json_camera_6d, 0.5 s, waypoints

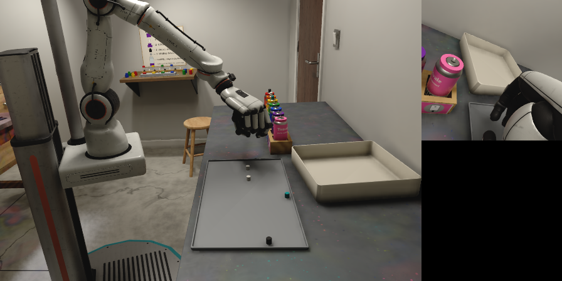R 150 -9 1193, 14 94 31, 80 8 -59, 9, tips 24 45 155, 25 88 157, 9 62 106, -14 57 94, -30 56 84. Base. Camera 517, -6 -93 -36
{"arm": {"position": [0.150, -0.009, 1.193], "rotation": [0.583, -0.331, 0.742, 0.801, 0.082, -0.593], "gripper": 0.009, "thumb": [0.024, 0.045, 0.155], "index": [0.025, 0.088, 0.157], "middle": [0.009, 0.062, 0.106], "ring": [-0.014, 0.057, 0.094], "little": [-0.030, 0.056, 0.084]}, "base": [0.000, 0.000, 0.000]}

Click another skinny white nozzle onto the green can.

{"arm": {"position": [0.125, 0.075, 1.141], "rotation": [0.640, -0.313, 0.701, 0.756, 0.099, -0.647], "gripper": 0.009, "thumb": [0.024, 0.044, 0.155], "index": [0.025, 0.088, 0.157], "middle": [0.009, 0.062, 0.106], "ring": [-0.014, 0.057, 0.093], "little": [-0.030, 0.056, 0.085]}, "base": [0.000, 0.000, 0.000]}
